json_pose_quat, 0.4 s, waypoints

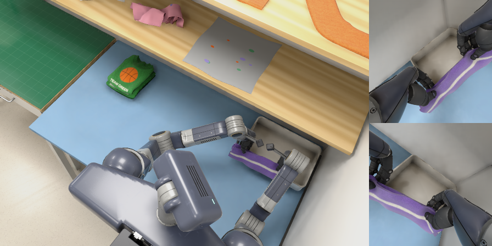R 558 -198 930, -22 4 -98, 98 4 -22, 2, tips 19 43 122, 25 60 125, 3 59 125, -13 53 122, -27 55 109. L 546 -37 930, -23 -15 -96, -97 13 21, 5, tips 17 -40 124, 21 -61 126, 4 -60 126, -13 -53 122, -28 -54 109. Base. Camera -180 -143 2224, 45 26 -86, 58 -81 6
{"right": {"position": [0.558, -0.198, 0.930], "rotation": [0.094, -0.692, -0.713, 0.060], "gripper": 0.002, "thumb": [0.019, 0.043, 0.122], "index": [0.025, 0.060, 0.125], "middle": [0.003, 0.059, 0.125], "ring": [-0.013, 0.053, 0.122], "little": [-0.027, 0.055, 0.109]}, "left": {"position": [0.546, -0.037, 0.930], "rotation": [0.137, 0.660, -0.739, -0.021], "gripper": 0.005, "thumb": [0.017, -0.040, 0.124], "index": [0.021, -0.061, 0.126], "middle": [0.004, -0.060, 0.126], "ring": [-0.013, -0.053, 0.122], "little": [-0.028, -0.054, 0.109]}, "base": [0.000, 0.000, 0.000]}

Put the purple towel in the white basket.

{"right": {"position": [0.557, -0.196, 0.930], "rotation": [0.093, -0.692, -0.714, 0.060], "gripper": 0.000, "thumb": [0.020, 0.071, 0.107], "index": [0.020, 0.040, 0.117], "middle": [0.004, 0.049, 0.120], "ring": [-0.013, 0.053, 0.121]}, "left": {"position": [0.545, -0.035, 0.931], "rotation": [0.137, 0.660, -0.739, -0.019], "gripper": 0.000, "thumb": [0.017, -0.054, 0.118], "index": [0.020, -0.048, 0.122], "middle": [0.004, -0.052, 0.123], "ring": [-0.012, -0.053, 0.121], "little": [-0.028, -0.055, 0.109]}, "base": [0.003, -0.010, 0.000]}
